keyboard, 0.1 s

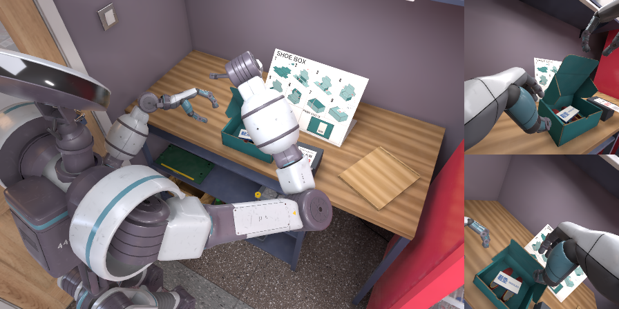R 30 766 939, 9 98 17, 25 -19 95, 44, tips 21 26 153, 30 90 154, 5 90 155. L -151 947 1026, 73 64 -24, -57 38 -73, 57, tips 21 -20 153, 30 -96 155, 6 -97 154. Base. Camera 1953, -4 77 64, 100 6 0

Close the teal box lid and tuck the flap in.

R> a3 w23 L> d5 f3 w6 k5 l1 z3 thumb -1 -2 0 index 0 2 0 middle 0 2 0
